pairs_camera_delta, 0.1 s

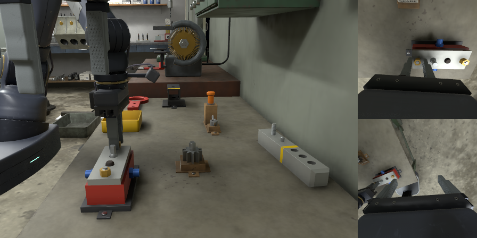R -114 -51 314, 1 96 29, -26 28 -93, 110. L -138 49 657, 1 96 28, -4 29 -96, 28. Camera 313, -1 -96 -28

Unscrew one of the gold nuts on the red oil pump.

R: position x=+0 y=+0 z=+0 rotation rx=-0.1 ry=+0.0 rz=+0.0 | L: position x=+0 y=+1 z=+0 rotation rx=+0.4 ry=+29.7 rz=+8.9
